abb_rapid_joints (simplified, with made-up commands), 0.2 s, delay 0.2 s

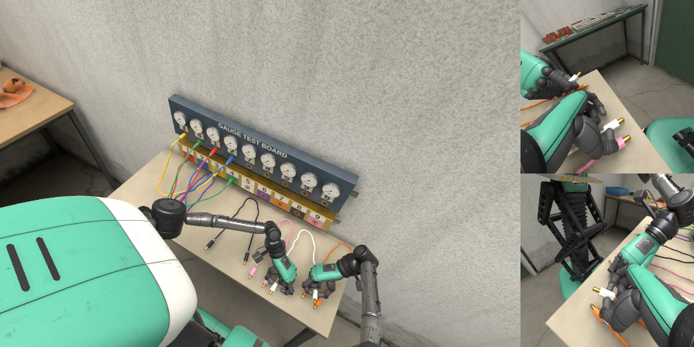R joints 54 48 -66 63 107 -100 -85, 381 -307 45, -46 -11 -88, -24 97 0, 2, tips 17 35 105, 19 59 107, 6 45 62, -10 43 56, -22 42 51. L joints 58 -4 -85 54 98 -61 -45, 348 -184 7, -34 5 -94, 12 99 1, 16, tips 18 -25 106, 17 -68 108, 7 -44 74, -10 -40 66, -22 -39 59. Torso joints 320. Base. Camera 45 -202 967, 58 26 -77, 50 -86 8
T_ROB_R: MoveAbsJ [53.7,48.4,-65.8,63.0,107.2,-100.1,-84.6], v10, fine, tool0;
T_ROB_R: g_MoveTo 1.6;
T_ROB_R: Set_thumb [17.3,35.2,105.4];
T_ROB_R: Set_index [18.7,58.9,106.9];
T_ROB_R: Set_middle [6.5,44.7,62.5];
T_ROB_R: Set_ring [-9.7,42.9,55.8];
T_ROB_R: Set_little [-22.0,41.8,51.0];
T_ROB_L: MoveAbsJ [58.4,-4.1,-84.6,54.1,98.2,-60.7,-45.1], v10, fine, tool0;
T_ROB_L: g_MoveTo 15.7;
T_ROB_L: Set_thumb [17.9,-25.5,105.9];
T_ROB_L: Set_index [17.0,-68.5,107.7];
T_ROB_L: Set_middle [6.6,-44.0,74.3];
T_ROB_L: Set_ring [-9.6,-39.8,65.6];
T_ROB_L: Set_little [-21.6,-38.8,59.4];
Set_torso [319.9];
Set_base [0.0,0.0,0.0];

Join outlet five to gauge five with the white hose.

T_ROB_R: MoveAbsJ [53.8,48.3,-65.8,62.7,107.1,-100.2,-84.8], v10, fine, tool0;
T_ROB_R: g_MoveTo 0.0;
T_ROB_R: Set_thumb [21.0,56.1,93.4];
T_ROB_R: Set_index [22.6,38.9,93.9];
T_ROB_R: Set_middle [6.5,44.8,62.5];
T_ROB_R: Set_ring [-9.8,43.2,55.7];
T_ROB_R: Set_little [-21.5,41.3,51.6];
T_ROB_L: MoveAbsJ [57.3,-11.4,-82.2,40.0,101.8,-65.9,-50.9], v300, fine, tool0;
T_ROB_L: g_MoveTo 15.6;
T_ROB_L: Set_thumb [17.2,-25.7,106.0];
T_ROB_L: Set_index [17.2,-69.1,107.6];
T_ROB_L: Set_middle [6.6,-44.0,74.4];
T_ROB_L: Set_ring [-9.7,-40.5,65.4];
T_ROB_L: Set_little [-21.6,-39.6,59.3];
Set_base [0.0,-0.1,0.0];
